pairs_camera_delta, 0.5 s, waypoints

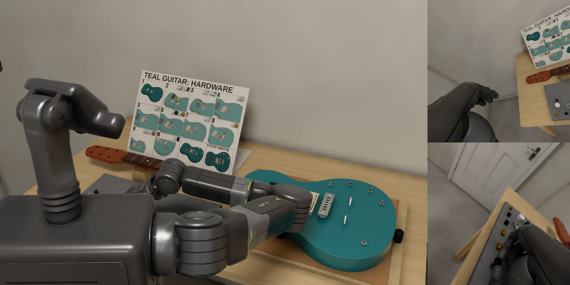R -223 225 1218, -7 83 55, -91 -28 30, 2, tips 18 34 106, 18 59 108, 6 44 65, -10 41 57, -22 41 52. L -521 -151 981, 3 86 51, -1 51 -86, 96, tips 15 12 123, 21 -106 124, 4 -106 125, -13 -107 122, -28 -104 102. Base. Camera 817, -2 -86 -51

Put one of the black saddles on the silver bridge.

R: position x=+0 y=-9 z=-6 grip=-2 thumb thumb_x=+0 thumb_y=+5 thumb_z=-3 index index_x=+1 index_y=-6 index_z=-3 middle middle_x=+0 middle_y=+1 middle_z=-2 ring ring_x=-1 ring_y=+1 ring_z=-1 little little_x=+0 little_y=+1 little_z=-2 | L: position x=+0 y=+0 z=+0 rotation rx=+0.0 ry=+0.0 rz=+0.1 | base forward=+0 left=+0 turn_left=+0.0
